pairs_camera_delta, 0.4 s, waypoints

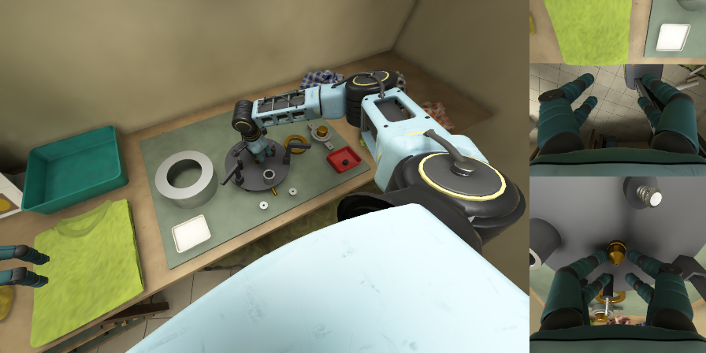R -18 -84 737, 17 37 91, -65 -66 39, 25, tips 18 -21 131, 19 20 131, -19 19 130, -19 -19 130. L -408 170 307, 2 50 87, 89 -41 22, 62, tips 19 39 131, 19 -39 131, -19 -39 131, -19 39 131. Base. Head -34 59. Camera 664, 0 -51 -86

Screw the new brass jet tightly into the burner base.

R: position x=-17 y=-5 z=+3 rotation rx=-0.3 ry=-32.7 rz=-54.9 grip=+1 thumb thumb_x=+0 thumb_y=+0 thumb_z=+0 index index_x=+0 index_y=-1 index_z=+0 middle middle_x=+0 middle_y=+1 middle_z=+0 ring ring_x=+0 ring_y=-1 ring_z=+0 | L: position x=+1 y=+0 z=+0 rotation rx=+0.2 ry=+0.3 rz=-0.2 grip=+1 thumb thumb_x=+0 thumb_y=+0 thumb_z=+0 index index_x=+0 index_y=+0 index_z=+0 middle middle_x=+0 middle_y=+0 middle_z=+0 ring ring_x=+0 ring_y=+0 ring_z=+0 | base forward=+0 left=+0 turn_left=+0.0
